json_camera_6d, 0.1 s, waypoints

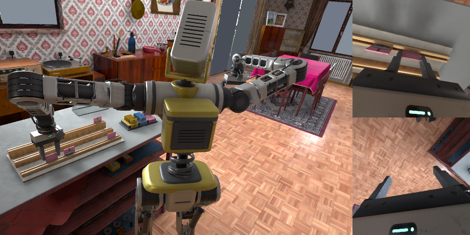R 307 -119 1242, -10 89 44, -98 -1 -21, 110. L -542 161 960, -11 89 44, -67 26 -70, 47. Base. Camera 684, 10 -89 -44
{"right": {"position": [0.307, -0.119, 1.242], "rotation": [0.185, 0.456, -0.871, -0.977, -0.009, -0.212], "gripper": 0.110}, "left": {"position": [-0.542, 0.161, 0.960], "rotation": [0.738, 0.369, -0.565, -0.665, 0.257, -0.701], "gripper": 0.047}, "base": [0.000, 0.000, 0.000]}

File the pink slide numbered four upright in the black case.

{"right": {"position": [0.306, -0.119, 1.242], "rotation": [0.184, 0.456, -0.871, -0.977, -0.009, -0.212], "gripper": 0.110}, "left": {"position": [-0.536, 0.124, 0.946], "rotation": [0.738, 0.372, -0.564, -0.666, 0.260, -0.700], "gripper": 0.043}, "base": [0.000, 0.000, 0.000]}
